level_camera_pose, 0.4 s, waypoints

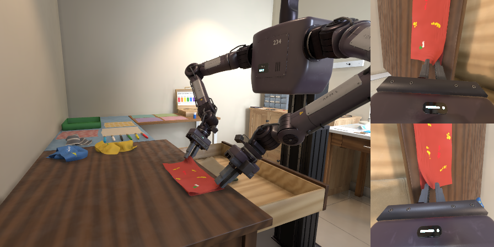R 15 303 873, -49 72 -49, -69 -67 -29, 14. L 117 304 632, -69 72 -2, 69 66 29, 14. Base. Camera 451, 0 17 99, 100 0 0
R504576468451572451431433471014 L529576408431572498569566529014 B500500500

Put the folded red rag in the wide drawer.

R508570472450572452431433472016 L535571409431572498569567529016
